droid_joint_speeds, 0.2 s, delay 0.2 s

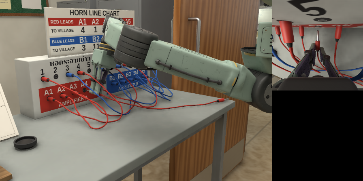R joints -50 108 85 89 -92 -104 -39, 779 100 73, 6 31 -95, 1 -95 -31, 12. Torso joints 547. Base. Camera 31 767 324, 62 -74 -25, -77 -64 -1

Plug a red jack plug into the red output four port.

[-0.06, -0.01, -0.03, 0.10, 0.12, 0.17, 0.01, 1.00, -0.001, 0.000, 0.000, 0.00]
